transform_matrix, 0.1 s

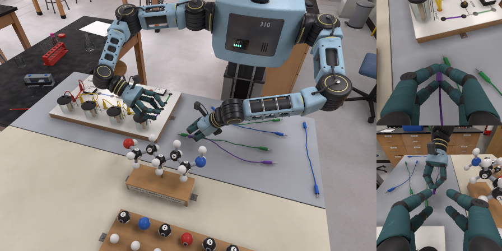R 436 -276 1020, 0 88 -47, 100 0 0, 24, tips 19 -20 131, 19 20 131, -19 20 131, -19 -20 131. L 414 -143 927, -16 -62 -77, -96 27 -2, 0, tips 19 5 130, 19 -5 130, -19 -8 131, -19 9 131. Base. Camera 1025 13 1585, -68 -20 -70, -29 96 2
right matrix: 0.001 1.000 -0.002 0.436 0.468 0.001 0.883 -0.276 0.884 -0.002 -0.468 1.020; gripper: 0.024; thumb: 0.019 -0.020 0.131; index: 0.019 0.020 0.131; middle: -0.019 0.020 0.131; ring: -0.019 -0.020 0.131
left matrix: -0.219 -0.963 -0.159 0.414 -0.740 0.270 -0.616 -0.143 0.636 -0.017 -0.772 0.927; gripper: 0.000; thumb: 0.019 0.005 0.130; index: 0.019 -0.005 0.130; middle: -0.019 -0.008 0.131; ring: -0.019 0.009 0.131
base: 0.000 0.000 0.000

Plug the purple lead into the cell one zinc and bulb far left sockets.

right matrix: -0.002 1.000 -0.005 0.436 0.464 0.005 0.886 -0.267 0.886 0.000 -0.464 1.020
left matrix: -0.520 -0.837 -0.170 0.370 -0.790 0.547 -0.278 -0.125 0.325 -0.010 -0.946 0.929; thumb: 0.019 -0.005 0.125; index: 0.019 0.012 0.121; middle: -0.019 0.011 0.122; ring: -0.019 -0.011 0.121
